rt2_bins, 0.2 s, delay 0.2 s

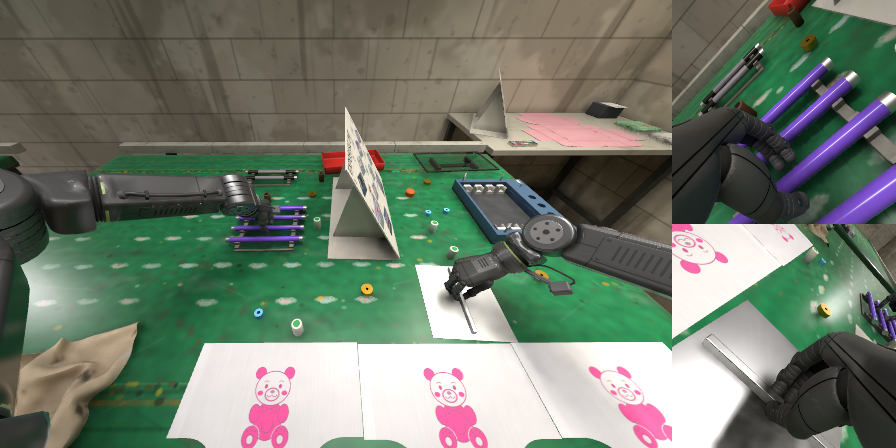R 404 -284 13, 0 0 -100, -1 100 0, 3, tips 14 32 103, 18 48 103, 4 47 102, -9 34 56, -18 33 50. L 619 200 29, 0 0 -100, -100 -2 0, 28, tips 12 -19 104, 20 -59 105, 5 -60 105, -8 -34 56, -18 -33 50. Base. Head 0 42. Camera 137 -1 472, 74 0 -67, 0 -100 0

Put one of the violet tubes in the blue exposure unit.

0 128 128 128 128 128 128 255 128 128 128 128 128 128 128 128 128 128 128 128 128 128 128 128 128 128 126 128 128 165 128 128 128 128 128 128 128 128 128 128 128 128 128 128 128 128 128 128 128 128
